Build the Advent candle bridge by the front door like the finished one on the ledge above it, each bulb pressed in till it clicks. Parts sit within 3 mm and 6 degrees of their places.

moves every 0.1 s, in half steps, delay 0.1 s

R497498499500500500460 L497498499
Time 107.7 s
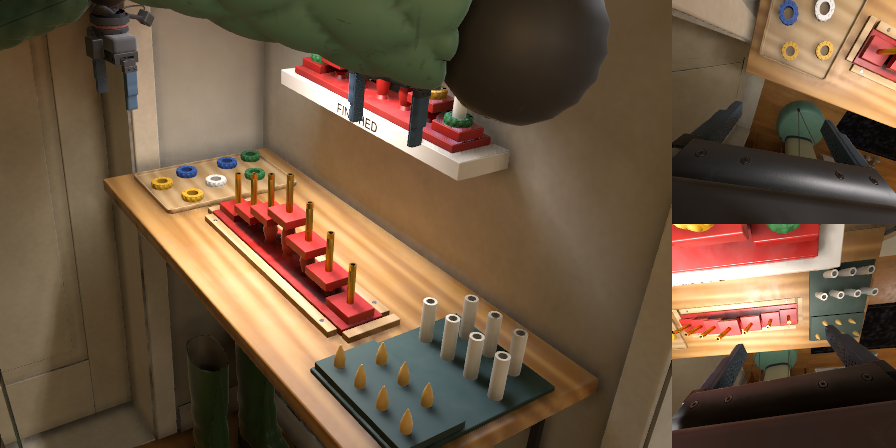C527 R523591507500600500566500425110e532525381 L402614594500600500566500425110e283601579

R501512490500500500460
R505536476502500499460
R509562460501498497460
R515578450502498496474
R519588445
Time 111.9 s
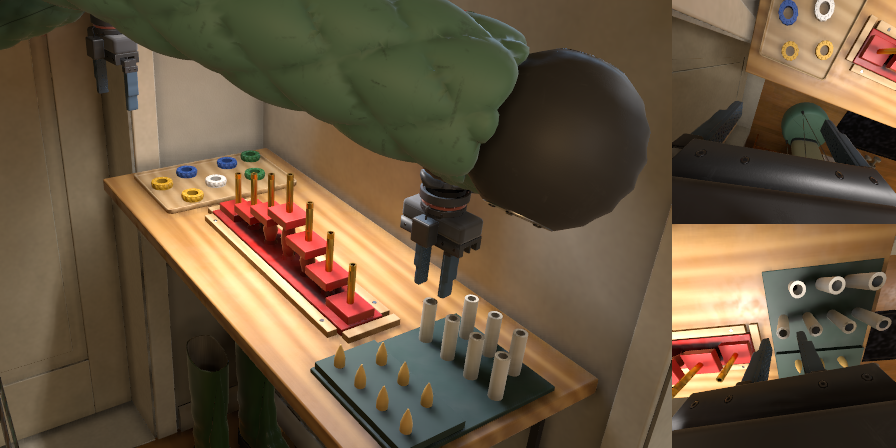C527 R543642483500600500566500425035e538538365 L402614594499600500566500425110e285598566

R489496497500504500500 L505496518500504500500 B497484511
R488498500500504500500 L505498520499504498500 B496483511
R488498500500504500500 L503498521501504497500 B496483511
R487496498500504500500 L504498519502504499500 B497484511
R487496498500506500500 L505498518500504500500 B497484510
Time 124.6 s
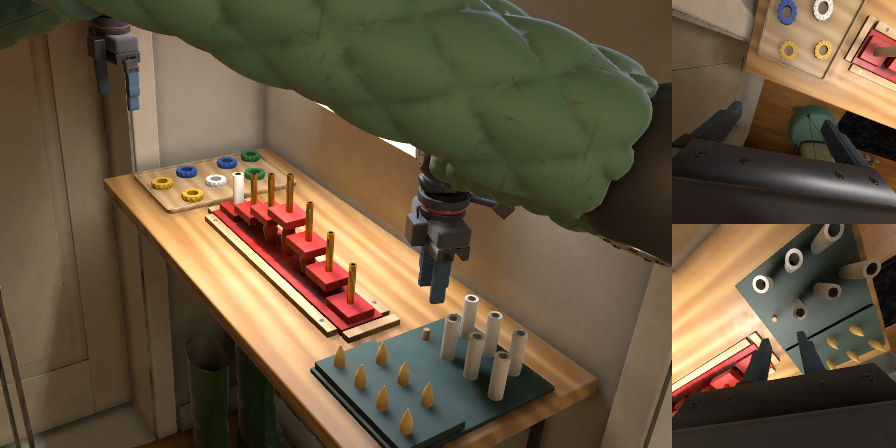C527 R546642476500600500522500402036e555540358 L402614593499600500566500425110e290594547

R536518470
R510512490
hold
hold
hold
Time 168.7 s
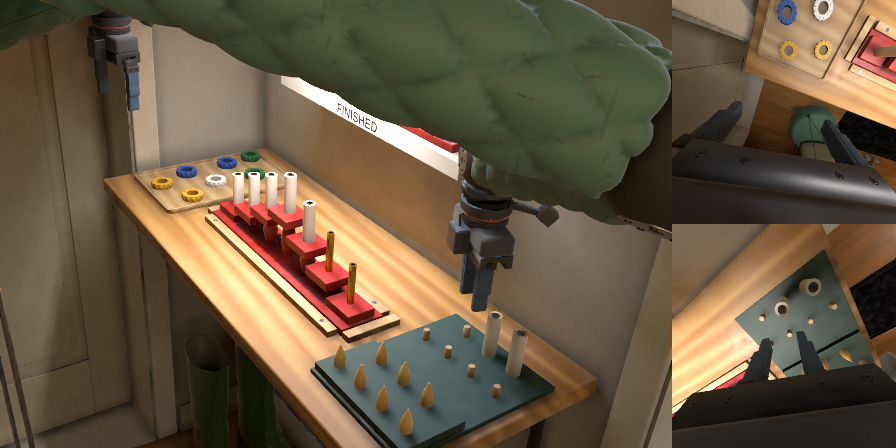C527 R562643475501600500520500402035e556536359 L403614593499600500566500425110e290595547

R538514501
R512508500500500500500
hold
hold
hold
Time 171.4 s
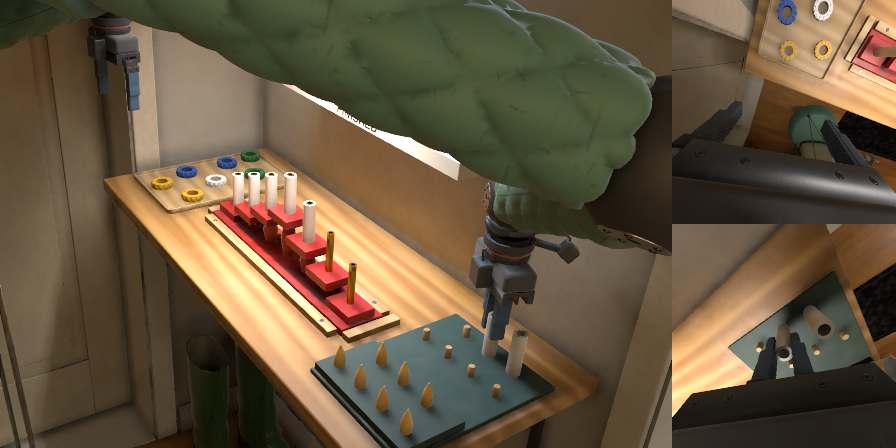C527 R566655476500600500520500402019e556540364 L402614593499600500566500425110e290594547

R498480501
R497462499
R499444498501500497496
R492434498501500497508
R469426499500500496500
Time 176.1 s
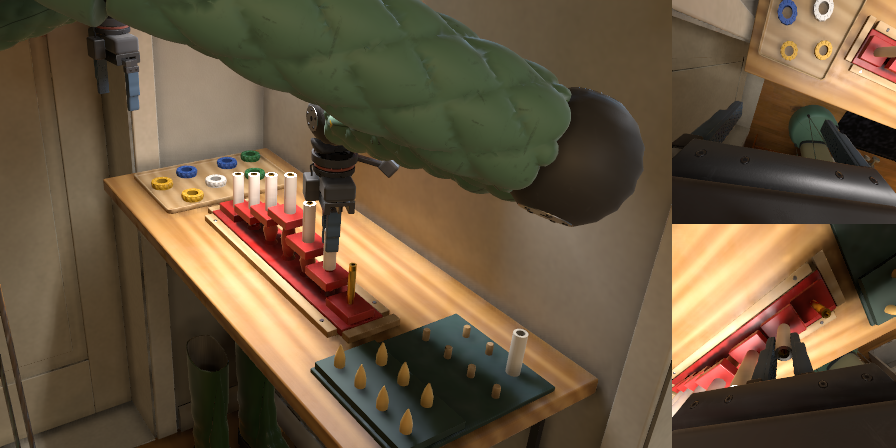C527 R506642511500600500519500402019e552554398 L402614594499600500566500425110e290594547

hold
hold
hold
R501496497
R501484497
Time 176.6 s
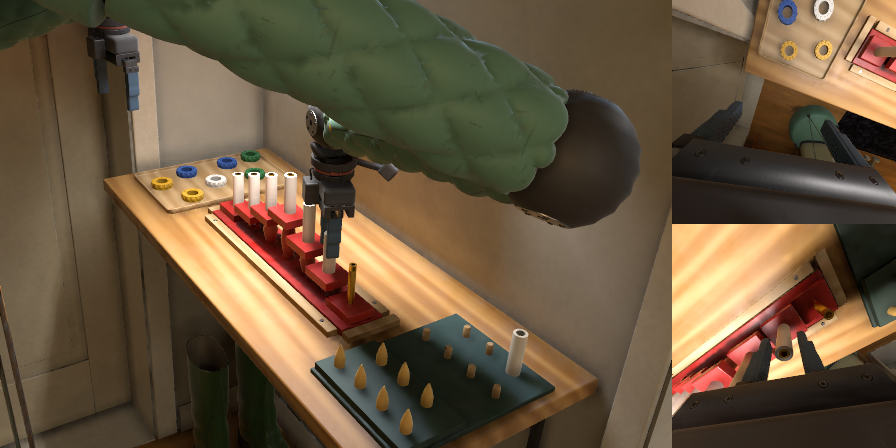C527 R505643511500600500520500402036e552554398 L402614594499600500566500425110e290594547

R503472498
R528470500502502499500
R554476497501502497500
R573482474501500495500
R578488446
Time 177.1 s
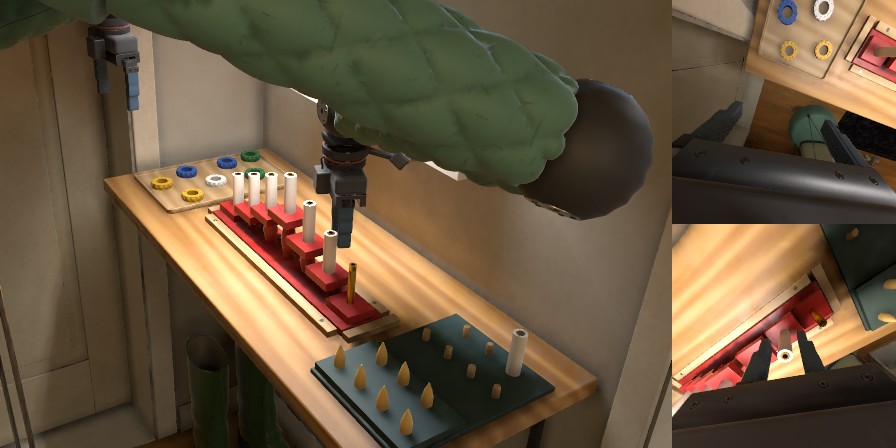C527 R513638510502600500519500402036e554549393 L402614594500600500566500425110e290594547

R575494422501498495500
R568498410501498495500
R563504409501498495500
R566508409
R572510417e502468435
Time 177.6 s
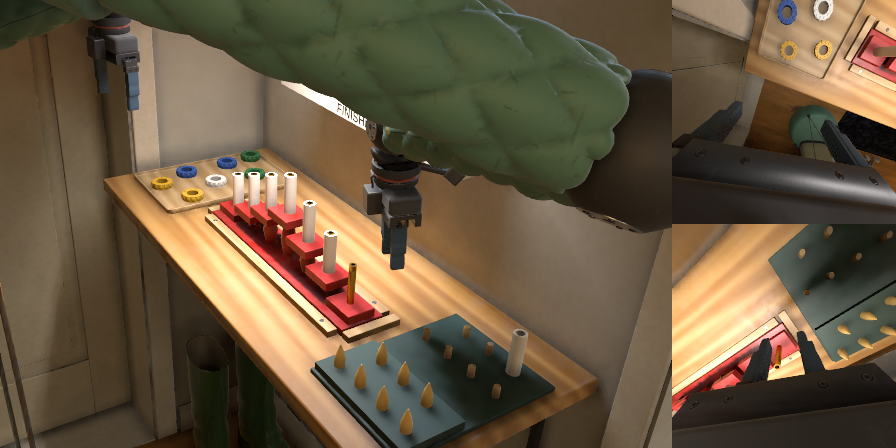C527 R533638489506600502521500402036e557541369 L402614593500600500566500425110e290594547

R581508428
R591508438499500503500
R593510445499500505500
R597510451499502505500
R594510460499502505500
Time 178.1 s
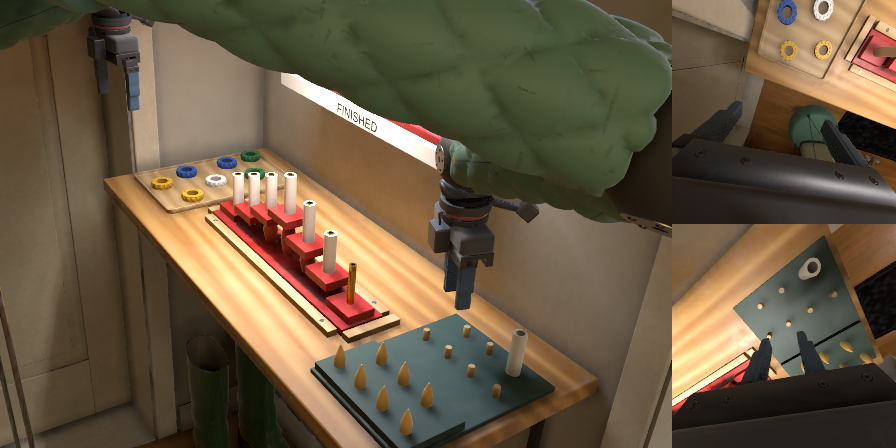C527 R556641472504600501521500402036e556533355 L402614593499600500566500425110e290594547

R587512466499502505500
R566512474
R533512486
R510508494500500500500
R497502499
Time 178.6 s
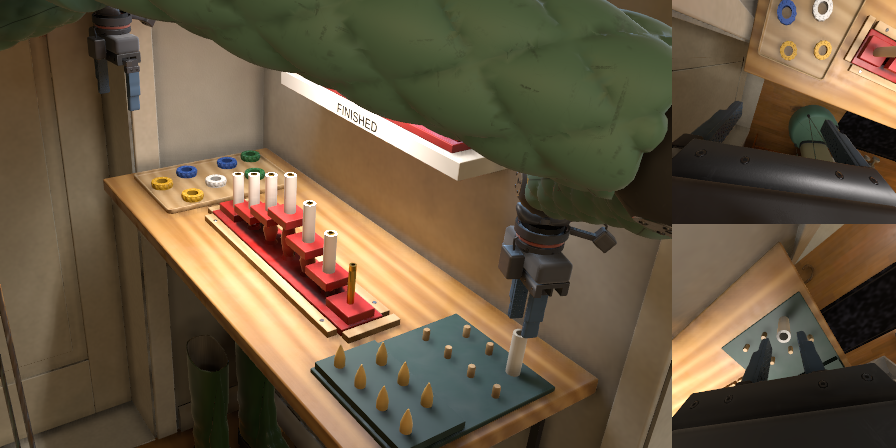C527 R574645465500600500520500402036e556533353 L403614593499600500566500425110e290594547

R496498500
hold
hold
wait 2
R496496500
hold
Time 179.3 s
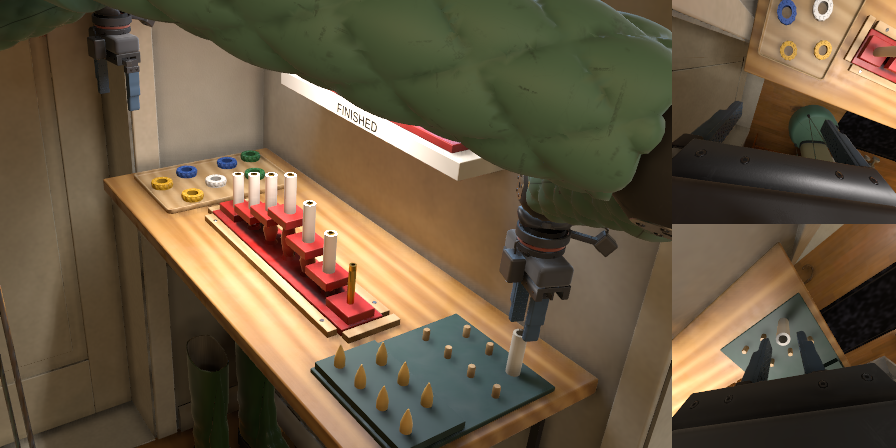C527 R574645465500600500520500402036e556533353 L403614593499600500566500425110e290594547

R496496500
hold
hold
hold
R497512499
R498526501
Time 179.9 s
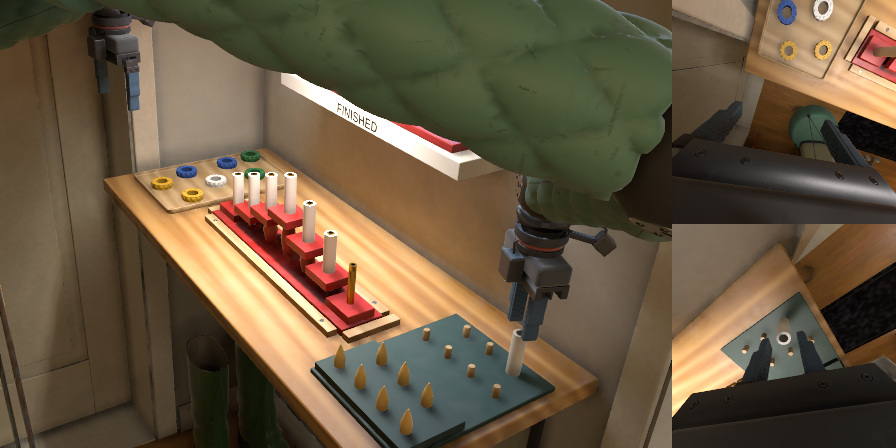C527 R573646465500600500520500402036e556533353 L402614593499600500566500425110e290594547

R497534502
R498532501
R497524499
R497514499
R497504499
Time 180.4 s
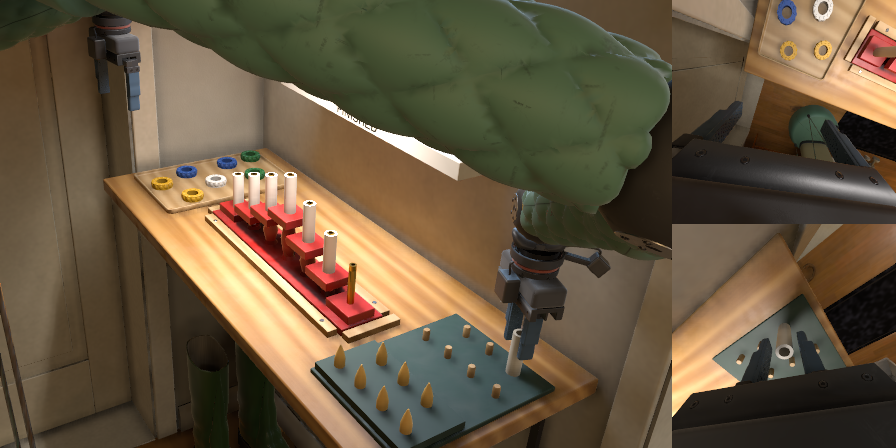C527 R573655465500600500520500402036e555537356 L403614593499600500566500425110e290594547

hold
R497496499500500500482
hold
hold
hold
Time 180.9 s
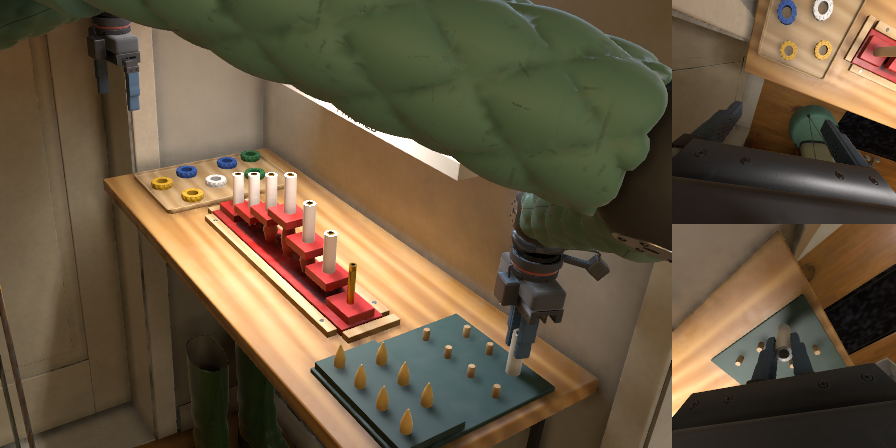C527 R573655465500600500520500402019e555537356 L403614593499600500566500425110e290594547

R497494499
R497480499
R497462499e506486506
R497444499
R494434501
R475434505
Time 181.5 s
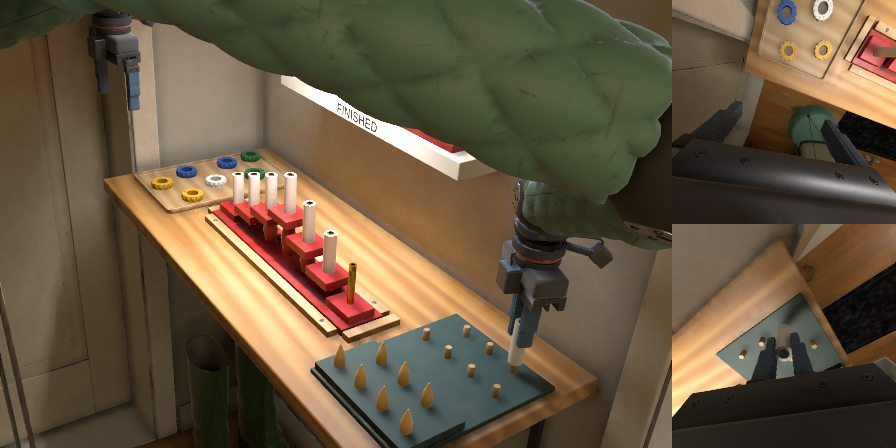C527 R573646465500600500520500402019e556532353 L403614593499600500566500425110e290594547

R452442513
R430452522
R415458525
R408464532
R400470539
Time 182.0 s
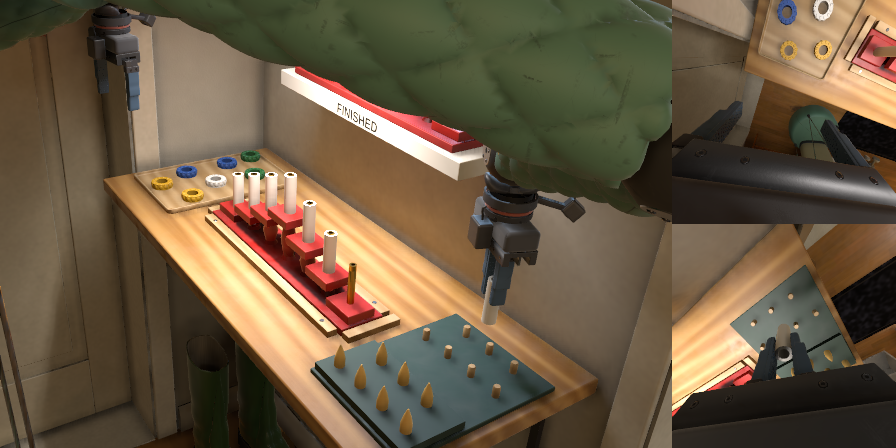C527 R558634470500600500520500402019e556531353 L402614593499600500566500425110e290594547

R398476547e508518553
R400480550
R403482556
R407486558
R413488561
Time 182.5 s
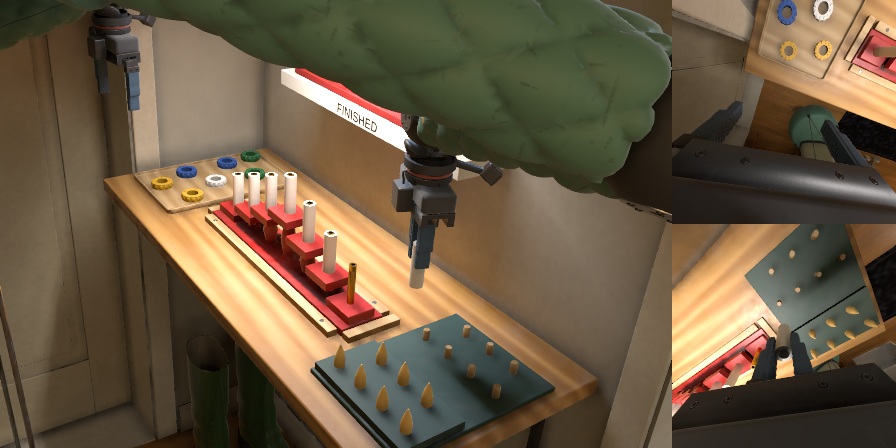C527 R532629484500600500520500402019e557537367 L402614593499600500566500425110e290594547

R423492558
R435498551
R451502540e497520564
R472508520
R490512506
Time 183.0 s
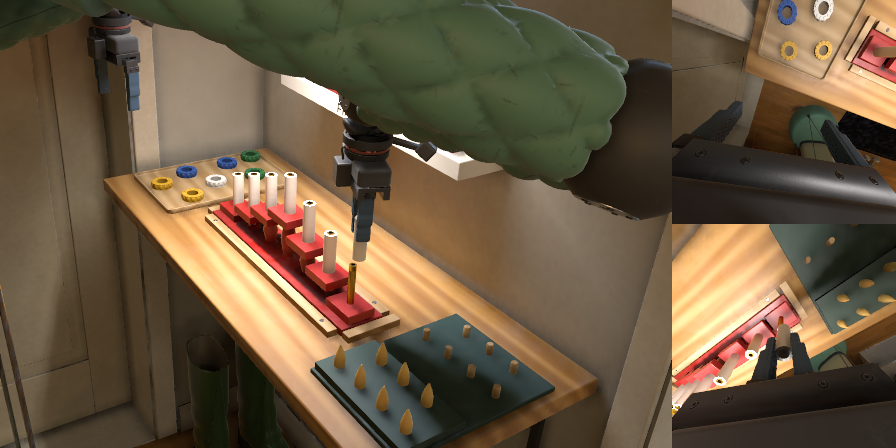C527 R515628497500600500520500402019e557542383 L402614594499600500566500425110e290594547

hold
R501502497
hold
hold
hold
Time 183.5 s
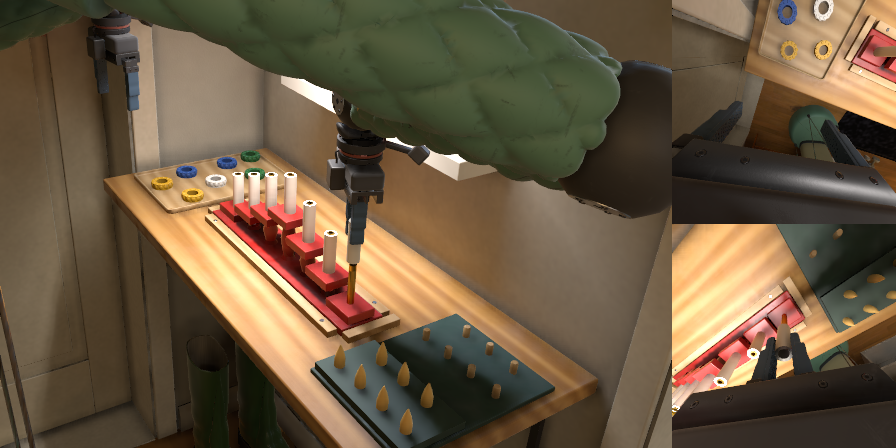C527 R514630498500600500520500402019e557543383 L402614594499600500566500425110e290594547

hold
hold
R500498496
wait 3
R499500498
R499504498
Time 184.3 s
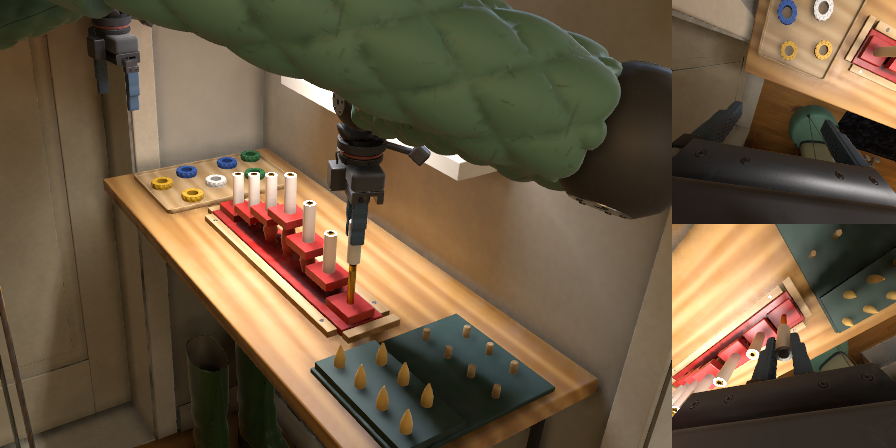C527 R515631497500600500520500402019e557543382 L402614594499600500566500425110e290594547

R499508498
R499510498
hold
R497500499
hold
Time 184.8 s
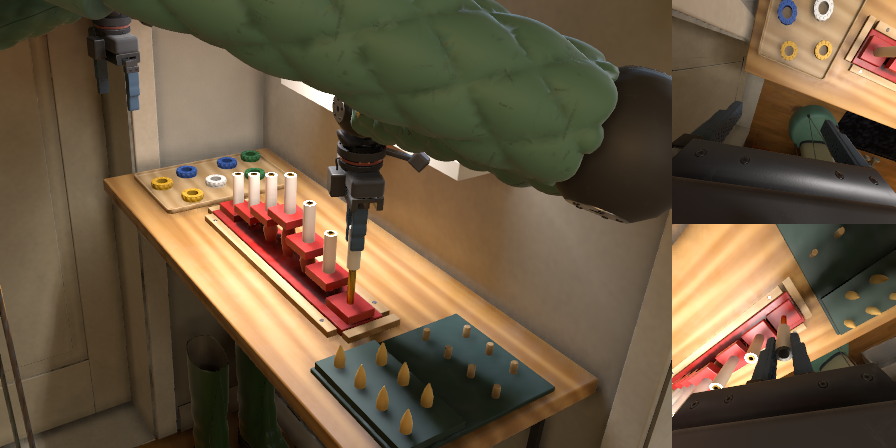C527 R514633497500600500520500402019e556544383 L402614594499600500566500425110e290594547

hold
R499520498
R499544498
R498560497
R498560497
R499546498
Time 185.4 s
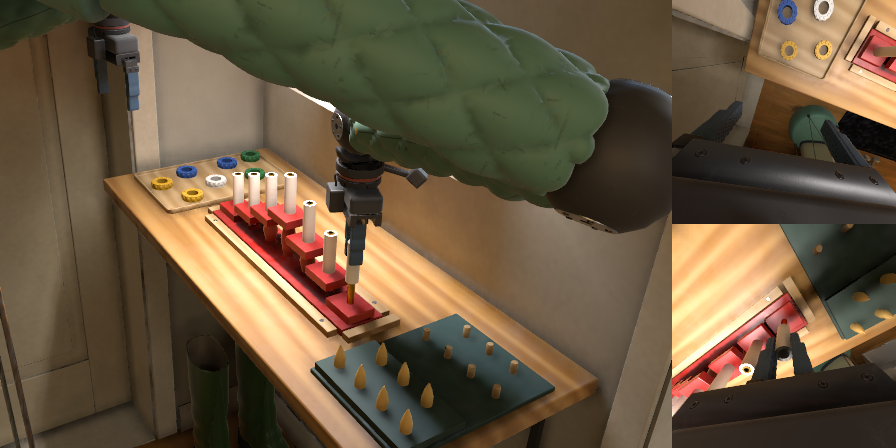C527 R514643497500600500520500402019e554549384 L402614594499600500566500425110e290594547

R499528498
R499516498
R499506498500500500516
hold
hold
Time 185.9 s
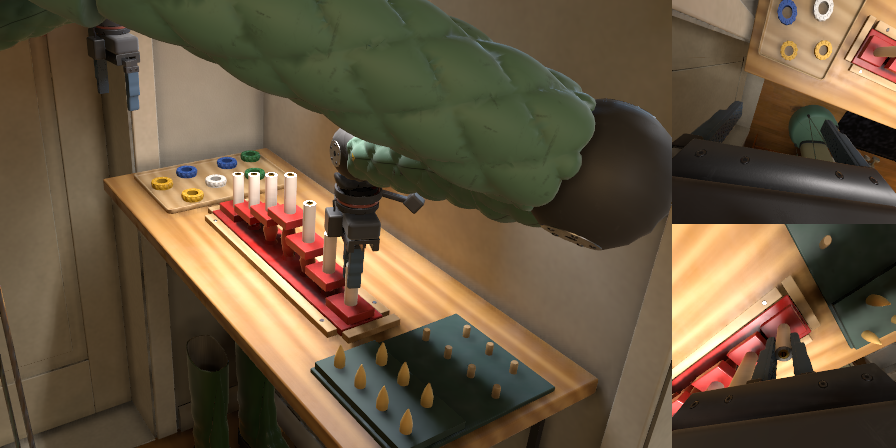C527 R514649497500600500520500402034e554551385 L402614593499600500566500425110e290594547

hold
R499496498 L502496496502500499500
R499484498 L516484488508502491500e498488513
R494472497500502500500 L533468477515504482500e488478519
R472470491500512500500 L547454466520506475500e496488509
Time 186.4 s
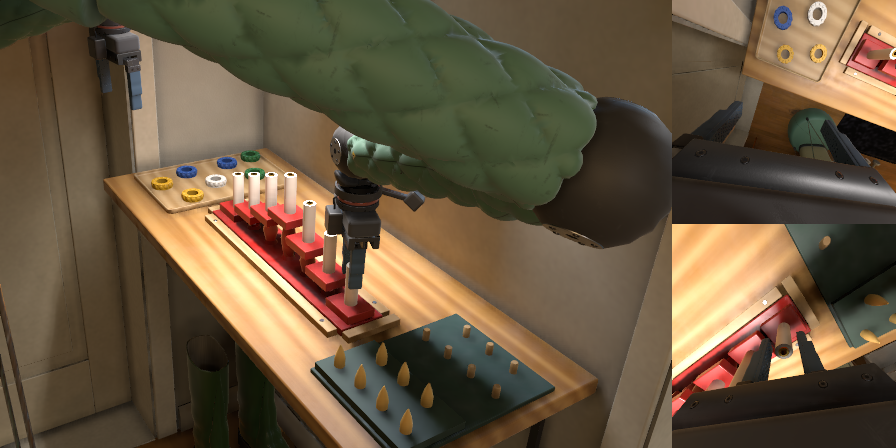C527 R514647497500600500519500402035e554550384 L406611591506600505565500424110e288592549

R449476476500522500500 L560446456523506471500
R440482447500532500500 L568438450524506470500
R444486419500536500500 L574432444524508470500
R461492400500538500500 L574430444523508471500
R475496392500538500500 L574430444522506469500
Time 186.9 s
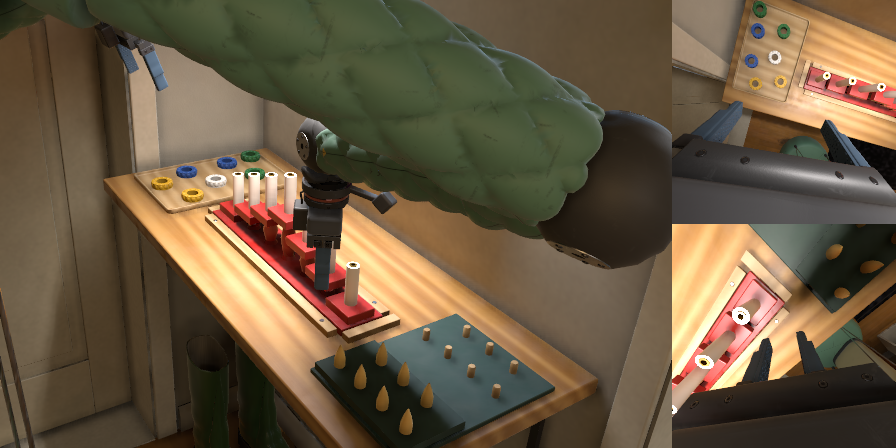C527 R501642482500600500491500400035e553551372 L424595578533591525560500420110e292596546

R485500389500538500500 L570436449522506469500
R489502389498538501500e494474413 L565438453522506469500
R493500407500534500500e494472430 L553448463519506473500
R493500428500530500500 L539460471517506477500
R494498457498518501500 L521476484510504485500
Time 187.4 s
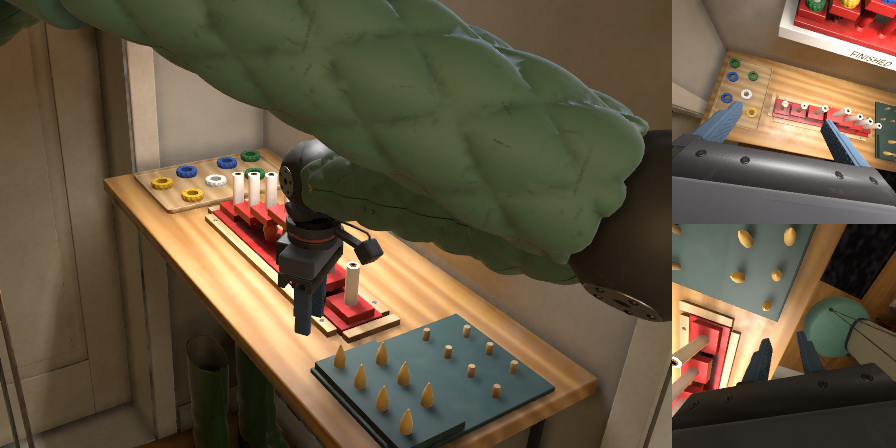C527 R499643455500600500459500409035e551544350 L440580567556574538556500417110e300602543

hold
hold
hold
R497498499
hold
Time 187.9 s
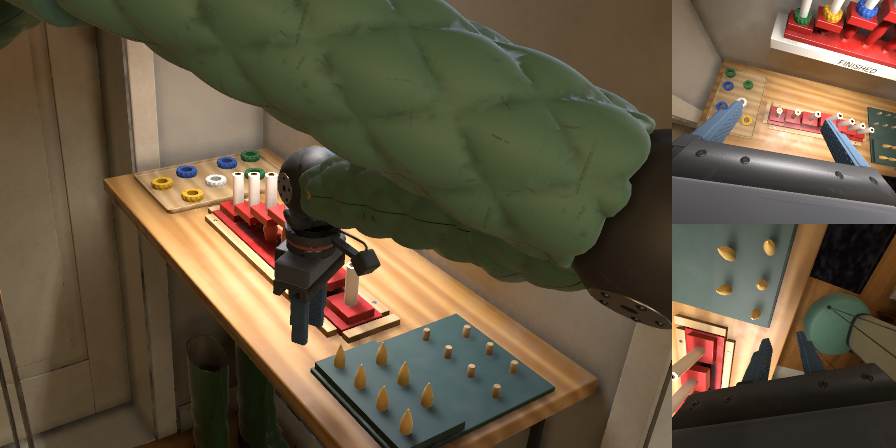C527 R499643454499600500457499410035e551544348 L442580567558572538555500417110e301603542

L495496496
R496498498 L494496497
hold
hold
hold
L498512513498492504460
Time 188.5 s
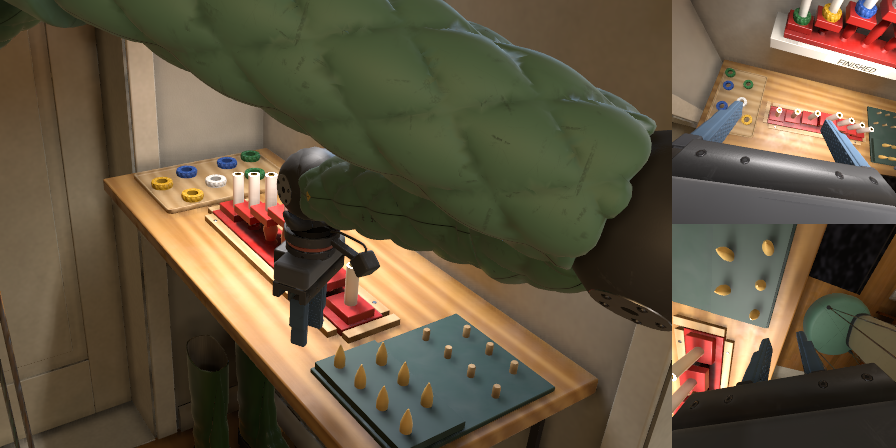C527 R498643454499600500457499410035e551544348 L441579566558572538556500417110e300603542

L502528527493484508460
L507544540491478512460
L508552546487474514465
L509562555486470515500
L509568560486468515500
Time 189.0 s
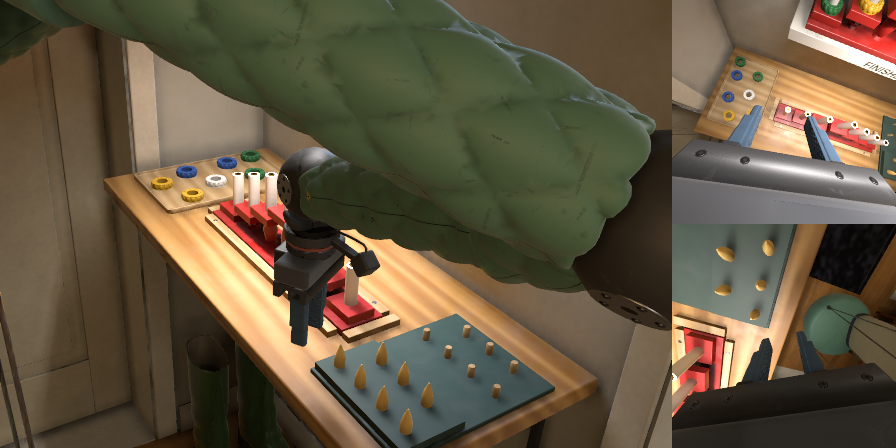C527 R499643454499600500457499410035e551544348 L443590575543580541569500428056e310606541

L511572560485468513500
L515574563482468513500
L517578566482470513500
L519578565483472510500
L520580567483470510500
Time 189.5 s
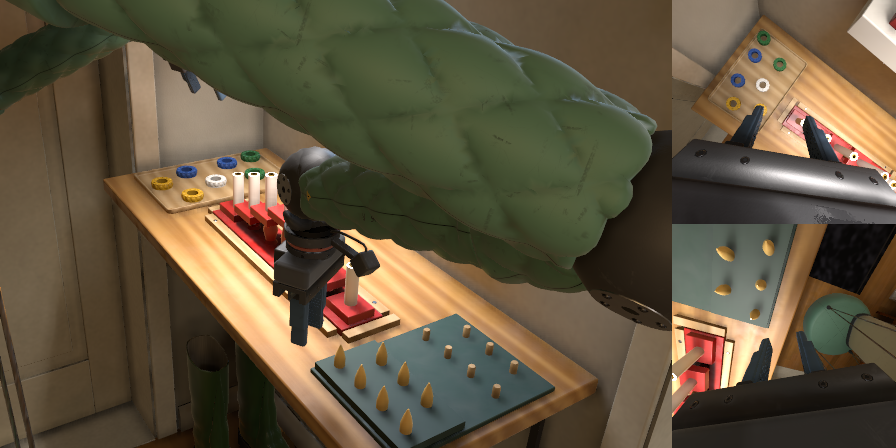C527 R498643454499600500457499410035e551544348 L448611593521591536587500451056e326609540

L521578564482470508500
L522578563481472506500
L524580562481472506500
L527580563480470505500
L528580560479470503500
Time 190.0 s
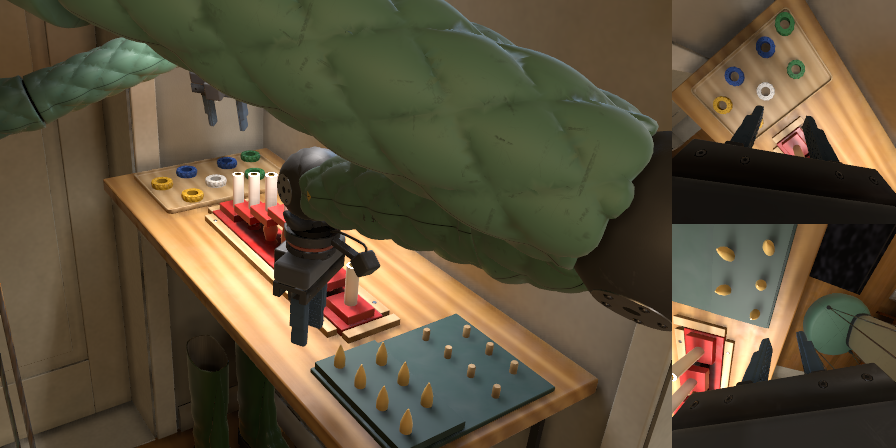C527 R498643454499600500457499410035e551544348 L455633610505597522597500476056e345609540

L528580560479470503500e592472516
L529578559478470501500e594464522
L527570551479472500500
L521560541483476498500
L510536522492486498500
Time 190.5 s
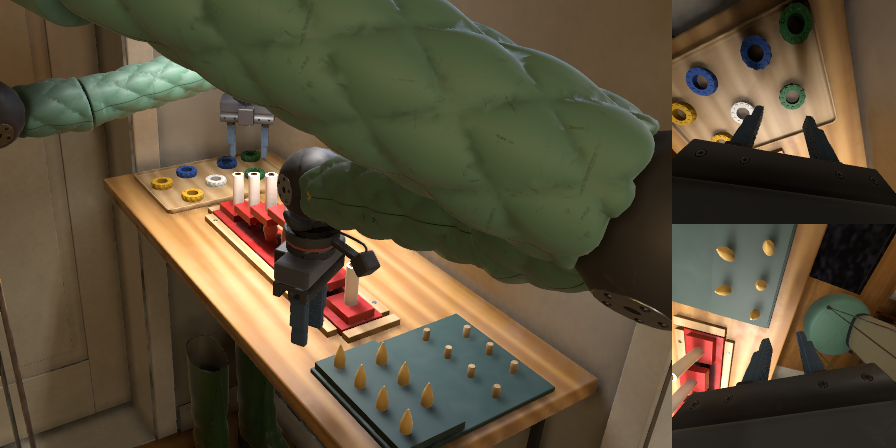C527 R498643454499600500457499410035e551544348 L463655625499600502600501503056e366602544

L501514506
L496502500
hold
L496498500500500500500
L498496501
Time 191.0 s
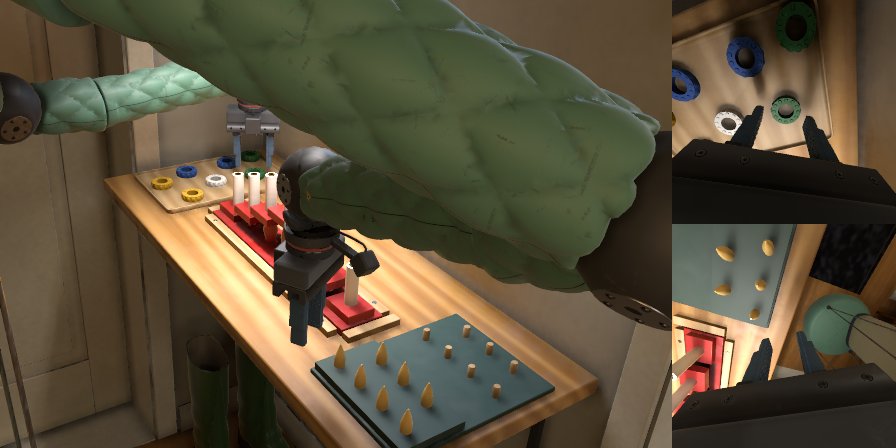C527 R498643454499600500457499410035e551544348 L464659627500600500600500507056e367602544

L500500500
L500512500
L498526501
L498524501
L498516501
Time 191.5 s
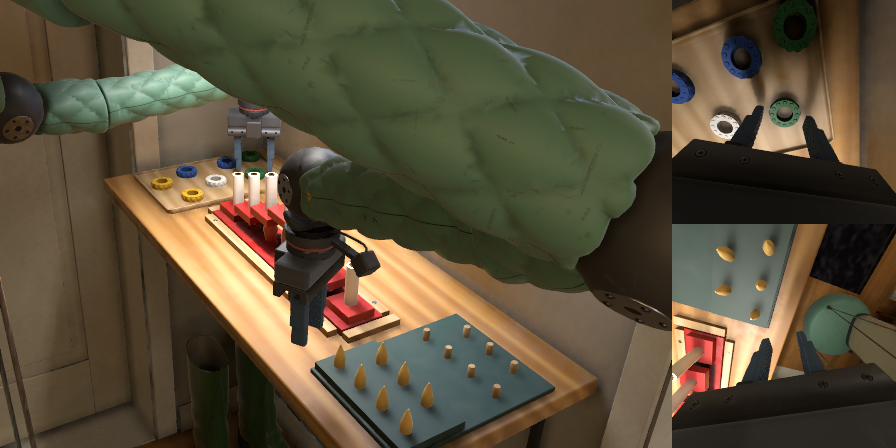C527 R499643454499600500457499410035e551544348 L464663627500600500600500507056e368602543

L497508499
L497504499
hold
hold
L497496499500500500486
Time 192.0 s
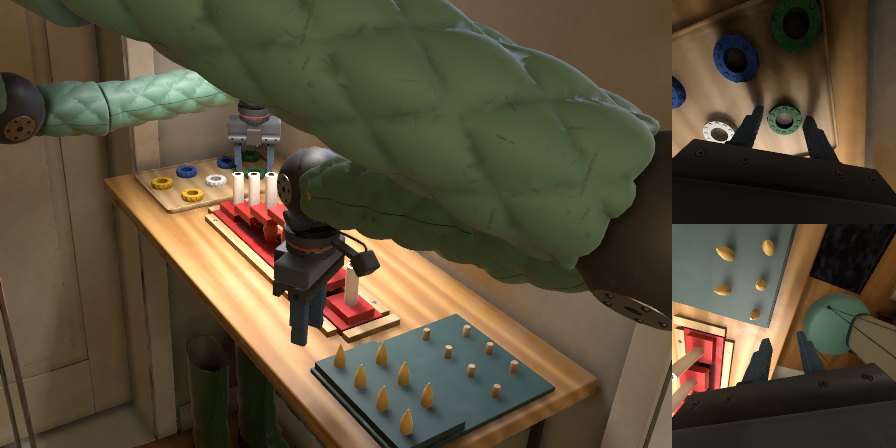C527 R498643454499600500457499410035e551544348 L464665627500600500600500507056e369602543

hold
hold
L497498499
hold
Le501480525
Le485470543
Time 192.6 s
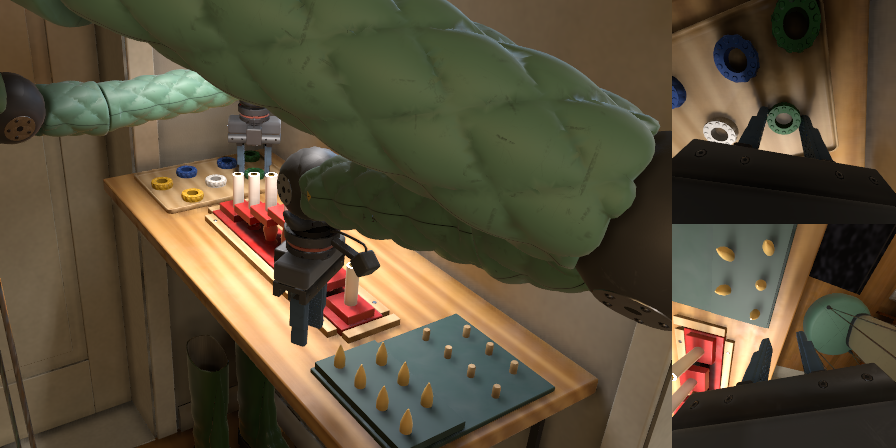C527 R498643454499600500457499410035e551544348 L464665627500600500600500507044e368601545

Le482464549
Le486462547
L497496499e490458547
Le492456546
Le495456544
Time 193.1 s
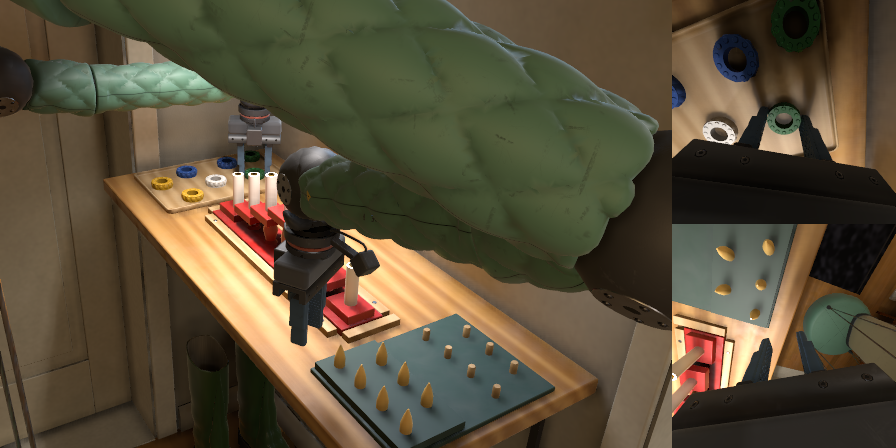C527 R498643454499600500457499410035e551544348 L464665627499600500600500507044e359592557

Le499456542
Le502454540
Le506452538
Le509452536
Le513452534
